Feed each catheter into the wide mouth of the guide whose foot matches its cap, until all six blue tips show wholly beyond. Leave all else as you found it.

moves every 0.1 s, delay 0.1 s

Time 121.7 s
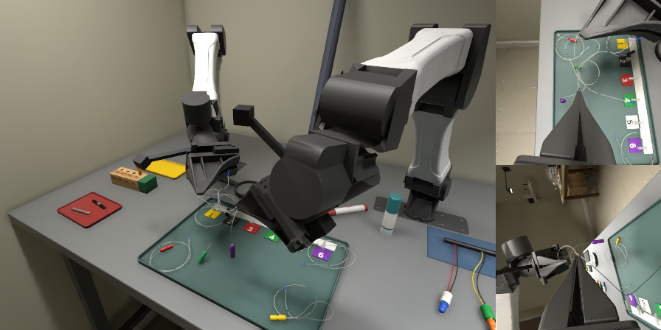C528 R478571347536528411480595522000 L495563338442575532559512580000

R501477498506513475500 L505465503500497504500
R501483500507513474500 L506465502500497504500
R502486500508513473500 L506464502
R503485501507514473500 L506463503499497505500
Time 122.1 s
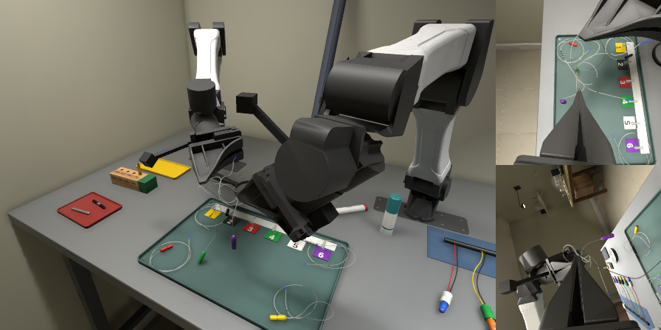C528 R479565346533524409502596526000 L496560339440574532558512580000

R503483500506515472500 L506463503
R503481501504515471500 L507464503499497505500
R504481501503516470500 L507465503
R504477500501516469500 L507465503499497505500
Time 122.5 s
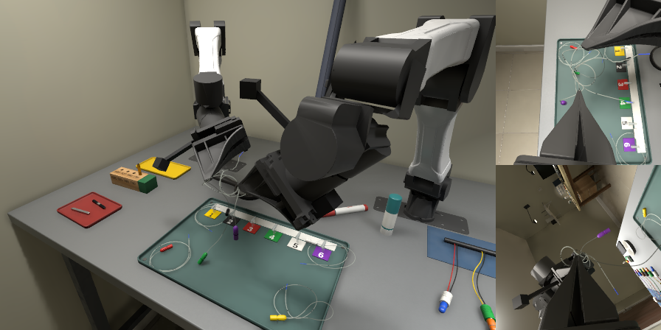C528 R481564346530523407526591531000 L496555339439573530557514581000

R505471499498516467500 L507465503
R505469499497516466500 L506467505498497504500
R505468499496516465500 L505468507497497503500
R506469499495517465500 L505469507
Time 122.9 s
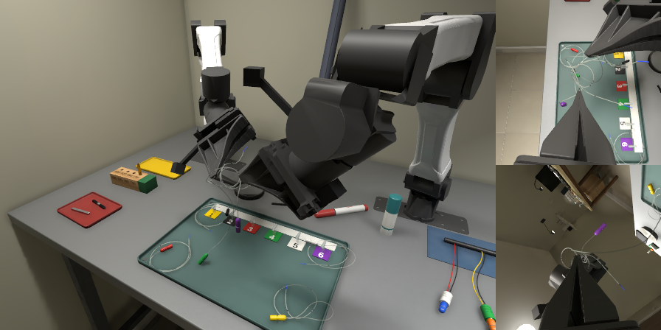C528 R483562347524520405552580530000 L497552340438572529556515582000

R508470498494517464500 L505470508497498502500
R509474497494518463500 L505470507496498502500
R509479495494517464500 L505471506
R506480494494515471500 L505474506497498502500
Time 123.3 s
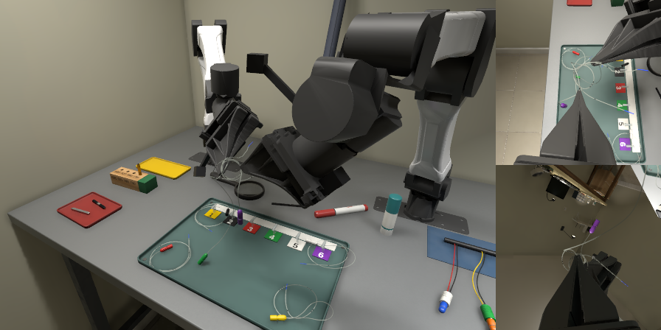C528 R487561348517516403576561523000 L497548341436572528555517582000

R503482493
hold
hold
hold
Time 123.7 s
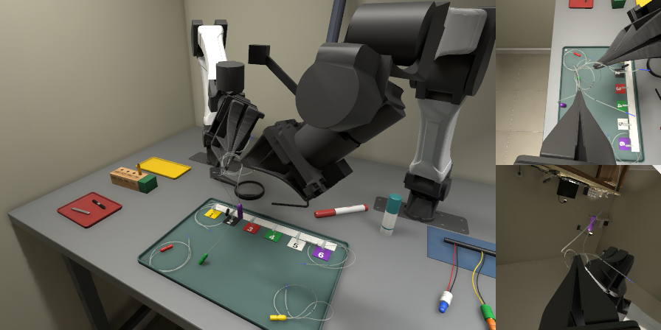C528 R488560348510512401587547515000 L497546341436572527554518582000

hold
hold
R501488493496502497509
hold
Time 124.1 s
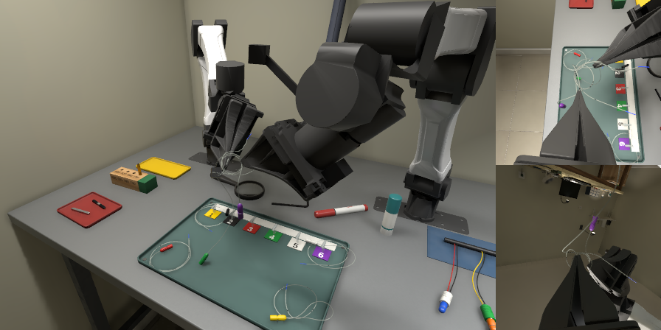C528 R487559348509512401588545514000 L497546341435572527554518582000

L504484506
hold
hold
hold
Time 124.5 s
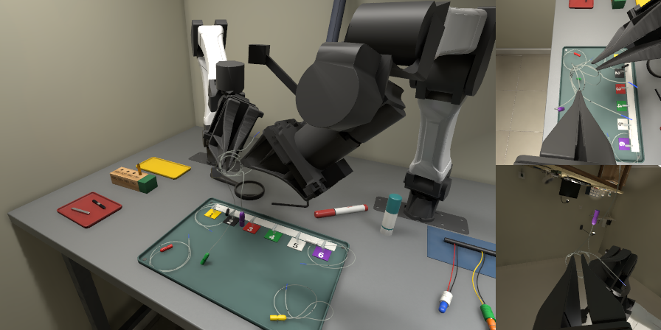C528 R487559348509512401588545514009 L497546341435571527554518582000

hold
hold
R498495506500499501500
R497499517503496504500
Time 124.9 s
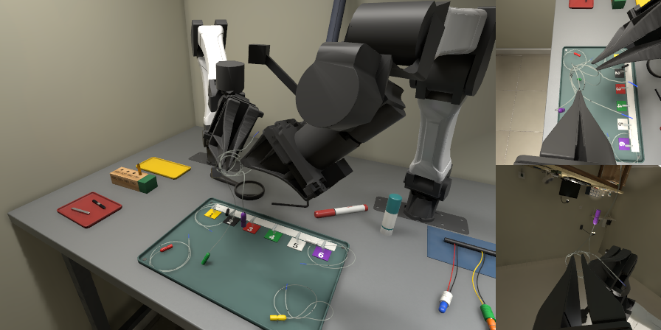C528 R487559348509512401588545514009 L497546341435571527554518582000

R498492524504494508500
R500484529506492513500
R499483526510494520500
R497488521516496526500
